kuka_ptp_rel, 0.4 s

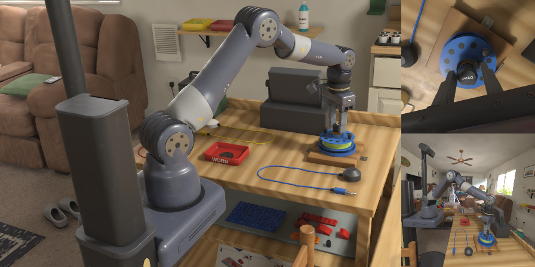R joints 27 57 54 0 69 -168, 589 -267 105, 0 0 -100, 63 78 0, 42. Torso joints 552. Base. Camera -747 -672 751, 74 52 -43, 54 -84 -9

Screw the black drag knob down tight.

PTP_REL {A1 0.20, A2 0.09, A3 -0.09, A4 0.39, A5 0.10, A6 -0.73}
GRIP(1.8)
